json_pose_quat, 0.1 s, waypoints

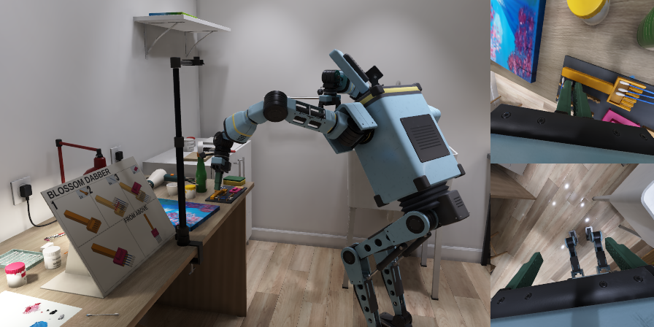R 363 43 298, 0 0 -100, 0 -100 0, 110. L 434 678 52, -24 35 -91, 52 -74 -43, 6. Base. Camera -957 1633 556, 76 -61 -23, -62 -78 -1
{"right": {"position": [0.363, 0.043, 0.298], "rotation": [0.000, -1.000, 0.000, 0.000], "gripper": 0.110}, "left": {"position": [0.434, 0.678, 0.052], "rotation": [0.208, -0.931, -0.291, 0.065], "gripper": 0.006}, "base": [0.000, 0.000, 0.000]}

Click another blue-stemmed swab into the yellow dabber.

{"left": {"position": [0.433, 0.676, 0.052], "rotation": [0.208, -0.934, -0.283, 0.065], "gripper": 0.008}}
